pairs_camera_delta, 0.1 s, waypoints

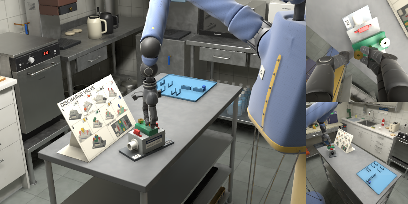R -7 93 1942, 4 90 43, -24 -41 88, 14, tips 0 -19 177, 15 18 177, -15 19 178. Base. Camera 1025, -2 -91 -40

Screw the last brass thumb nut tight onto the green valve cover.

position x=+0 y=+5 z=+4 rotation rx=+0.0 ry=-0.1 rz=+0.1 grip=-14 thumb thumb_x=+0 thumb_y=+9 thumb_z=-3 index index_x=+0 index_y=-5 index_z=-2 middle middle_x=+0 middle_y=-10 middle_z=-3 | base forward=+0 left=+0 turn_left=+0.0
